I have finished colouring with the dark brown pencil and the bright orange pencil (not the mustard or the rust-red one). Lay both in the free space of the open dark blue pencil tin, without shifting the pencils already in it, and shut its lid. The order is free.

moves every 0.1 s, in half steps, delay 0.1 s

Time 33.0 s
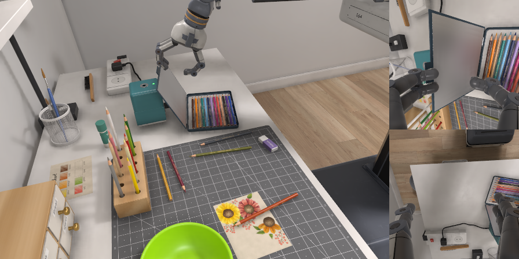C539 R505565505500600500523500403126t500425646i512574647m488574647e529509500 L475591435454589504589546502045t500532629i512470631m488470630e529538426

L441518498
L469540498500500498500
L498546498501502494500
L516540500501502492500
L520530499501500492500
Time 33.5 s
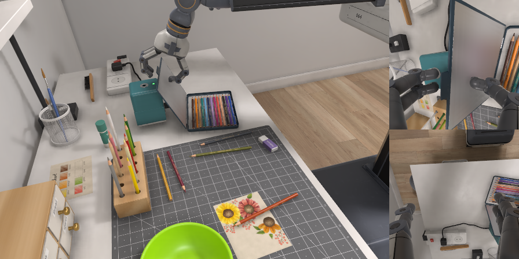C539 R505565505500600500523500403126t500425646i512574647m488574647e529509500 L465598435456590505590543502045t500532629i512470631m488469630e517542426

L514516500
L506504499500500498500
hold
hold
L518486500t500494500i500504500m500504500
L534476501498500500500i500505500m500505500
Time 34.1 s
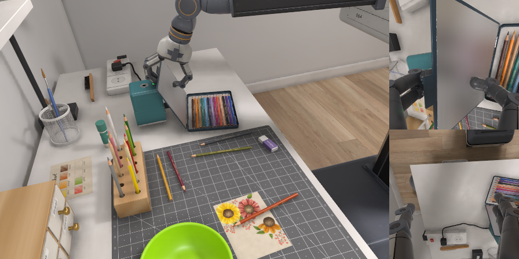C539 R505565505500600500523500403126t500425646i512574647m488574647e529509500 L467601435459591505591541502045t500532629i512470631m488469630e517545426

L553470501
L567470501496498501500t500499500i500501500m500501500
L579474502496498501500t500497499i500502499m500502499
L587480503496498499500t500496498i500504498m500503499
L591490502496498499500t500496498
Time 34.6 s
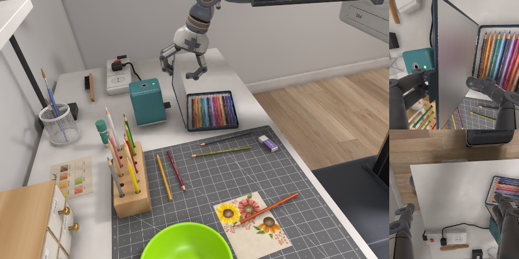C539 R505565505500600500523500403126t500425646i512574647m488574647e529509500 L481596435459591502591541502035t500526629i512474631m488474630e531540427

L591502502496500501500t500502501i500500501m500499501
L583524501497500504500m500499501
L575544502499500506500i500498501
L563560502499500504500
L551564501
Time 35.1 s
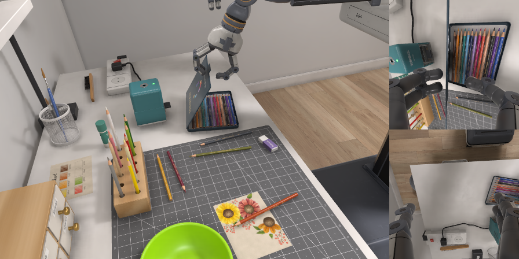C539 R505565505500600500523500403126t500425646i512574647m488574647e529509500 L504601435456590500590544501034t500526629i512475631m488475630e557546427

L540564501
L532560500502500498500
L526554499
L522548499499500496500
L518538500
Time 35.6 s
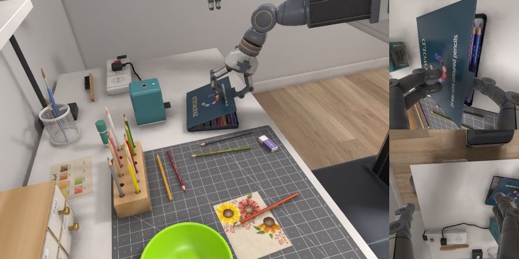C539 R505565505500600500523500403126t500425646i512574647m488574647e529509500 L513616435457590500590543501034t500526630i512475631m488475630e563557427

L516530500
L520520499
L524510501
L528502500
L528498500
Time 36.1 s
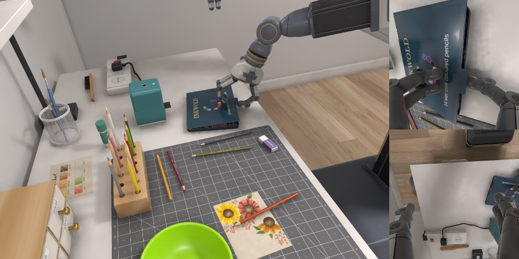C539 R505565505500600500523500403126t500425646i512574647m488574647e529509500 L518624435458591499591542501034t500526630i512475631m488475630e568563427

L518496500
hold
L502498500
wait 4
L502498502
hold
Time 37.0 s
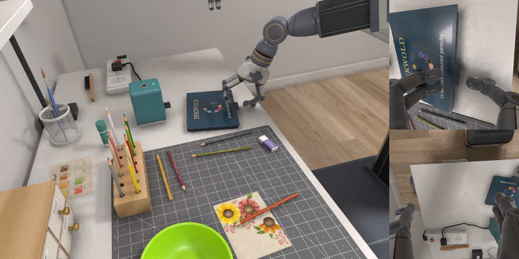C539 R505565505500600500523500403126t500425646i512574647m488574647e529509500 L521624435458591499591542501034t500526630i512475631m488475630e570562427

hold
hold
L506482499501500496500t500507501i500492501m500492501
L512460500501500490500t500511507i500484513m500484513
L522434499500500484500t500520515i500478516m500478516
L528414500501500478500t500522513i500483511m500483511
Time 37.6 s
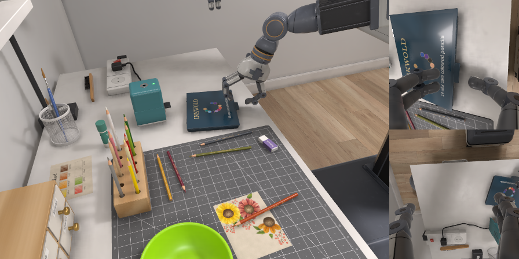C539 R505565505500600500523500403126t500425646i512574647m488574647e529509500 L523619436462593499593538501054t500535634i512464639m488464638e569556427

L532404500501500476500t500516508i500488505m500488505
L531408502501500476500
L524428501501500480500m500496501
L516450500500500486500
L508474499499500492500
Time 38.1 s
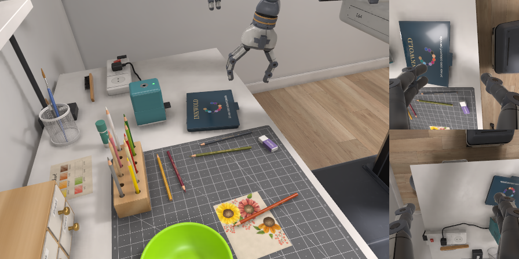C539 R505565505500600500523500403126t500425646i512574647m488574647e529509500 L530600436479598500598521501089t500554646i512448647m488447647e566539427

hold
hold
hold
hold
hold
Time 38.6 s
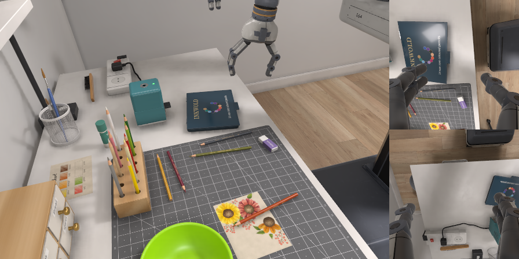C539 R505565505500600500523500403126t500425646i512574647m488574647e529509500 L531597436483599499598517501090t500554645i512447647m488447647e565537428

hold
hold
hold
hold
hold
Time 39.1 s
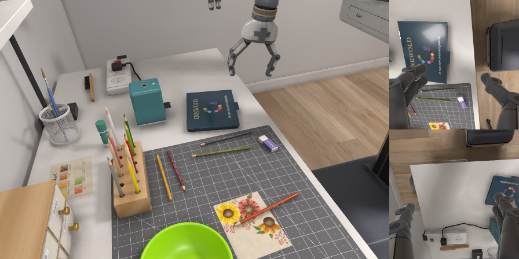C539 R505565505500600500523500403126t500425646i512574647m488574647e529509500 L531597436483599499598517501090t500554645i512447647m488447647e565537428

done
